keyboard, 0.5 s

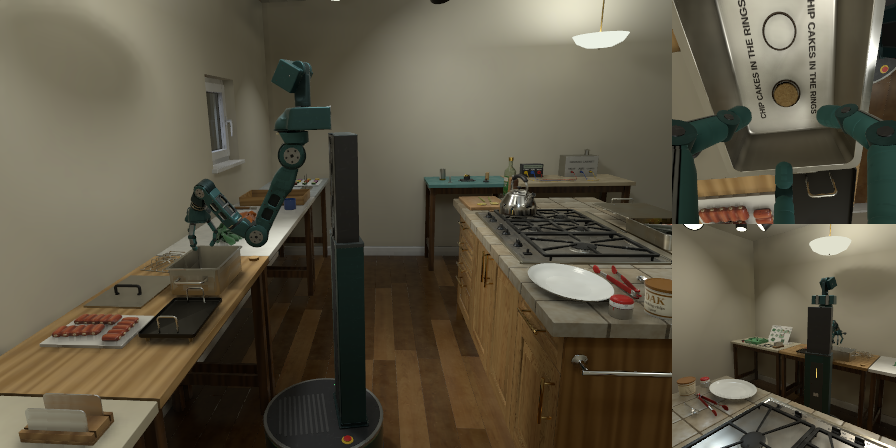R -564 505 1756, 0 100 0, 74 0 -67, 68, tips 0 -42 152, 37 21 153, -37 21 153. Base. Camera 685, -1 24 97, 100 3 0

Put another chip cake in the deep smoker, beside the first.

> d20 f17 w127 e25
